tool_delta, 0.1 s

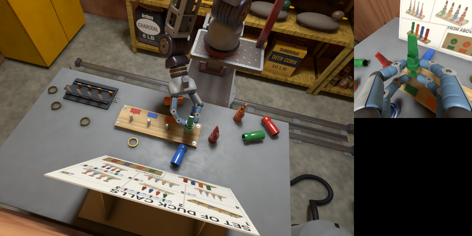R 78 628 385, 24 61 -75, -96 6 -26, 25, tips 18 -20 147, 18 21 147, -18 16 145, -18 -17 145. Camera 1583, 5 85 53, 100 -6 0

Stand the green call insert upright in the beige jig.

R492507497497513495485t500502499i500496499m500502500r500498500
